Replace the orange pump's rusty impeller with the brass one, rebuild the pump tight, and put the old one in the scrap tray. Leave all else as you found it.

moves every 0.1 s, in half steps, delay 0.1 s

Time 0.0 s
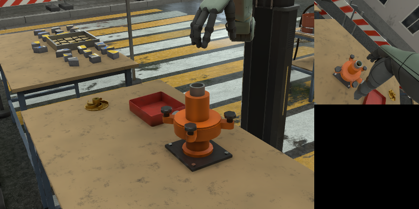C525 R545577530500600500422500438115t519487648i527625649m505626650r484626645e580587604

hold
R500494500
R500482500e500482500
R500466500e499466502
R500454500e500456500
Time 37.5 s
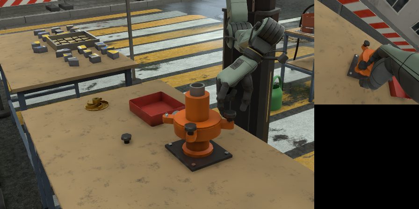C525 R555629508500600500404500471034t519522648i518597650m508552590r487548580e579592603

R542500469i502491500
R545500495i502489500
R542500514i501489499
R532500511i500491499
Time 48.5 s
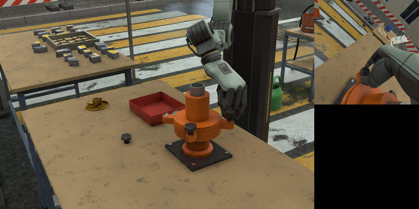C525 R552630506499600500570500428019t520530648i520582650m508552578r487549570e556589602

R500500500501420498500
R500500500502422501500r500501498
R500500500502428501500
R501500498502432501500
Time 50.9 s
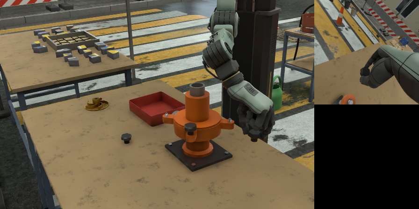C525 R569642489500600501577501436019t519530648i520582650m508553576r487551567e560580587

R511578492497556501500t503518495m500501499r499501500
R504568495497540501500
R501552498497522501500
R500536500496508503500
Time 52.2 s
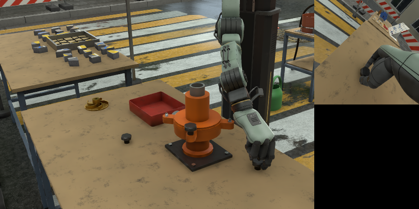C525 R571664486500600500540500408022t521528648i520584650m508554575r486552567e567587595

hold
Rt500497500i500503500
Rt500494500i500506500m500499504r500499503
R500496500i500506500m500498508r500499506
R500478500t499497500m500498509r500499506
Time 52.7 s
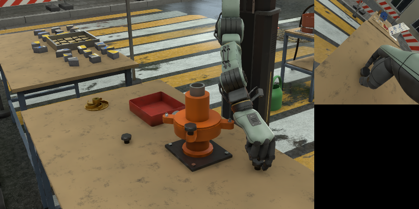C525 R571664486500600500540500408028t520524648i520589650m508554578r486551569e567587595

R500458500500502500500m500499509r501499507
R496436500500508500500r501499506
R488420501500514500500m499500504r501498505
R477414502500520500500r500499503
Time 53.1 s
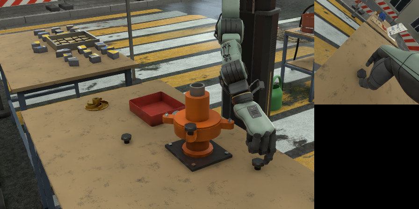C525 R571653486500600500536500407031t520522648i520591650m508552588r487549578e567589598

R463416502500524500500
R449422499500528500500
R437432502503532499500
R425440503503534499500
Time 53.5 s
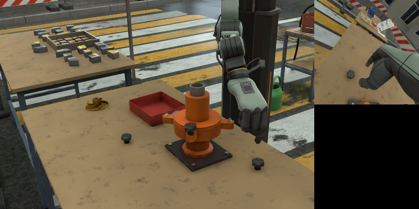C525 R562635487500600499517499402031t520522648i520591650m507552589r487549580e565590600

R417446501502534501500
R410452502502534501500
R405456502500536500500
R405460502499536502500
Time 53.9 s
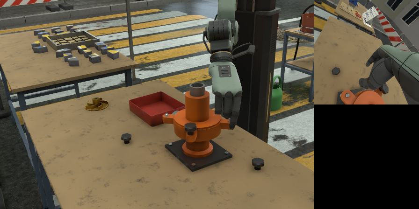C525 R543624487501600500491500400031t520522648i520591650m507552589r487549580e560588598

R407466503501534503500
R411476503502530501500
R420490503500524500500
R432508502499520502500
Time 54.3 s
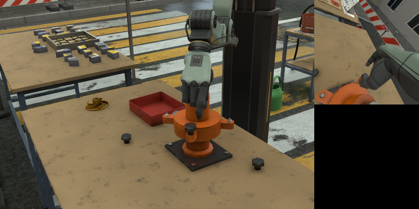C525 R523617488501600500467500406031t520522648i520591650m507552589r487549580e554585596

R446526500499516502500
R469546500499512502500
R486556502500510500500
R497550501
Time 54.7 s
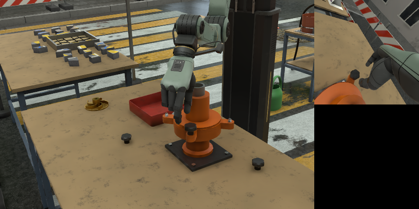C525 R513625488501600500456500410031t520522648i520591650m507552589r487549580e552585596

R500536500
R500518500499500502500
hold
hold
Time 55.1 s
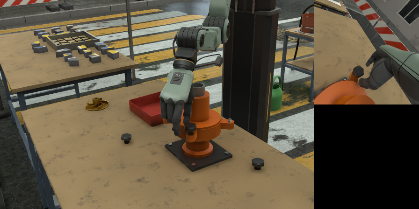C525 R513631488500600500455500411031t520522648i520591650m507552589r487549580e553585597

R502500501
hold
R500500500
R501500494
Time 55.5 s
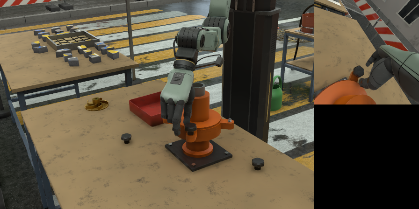C525 R513631488500600500455500411031t520522648i520591650m507552589r487549580e553586597

R504502482
R496502471
R480500463
R482500455
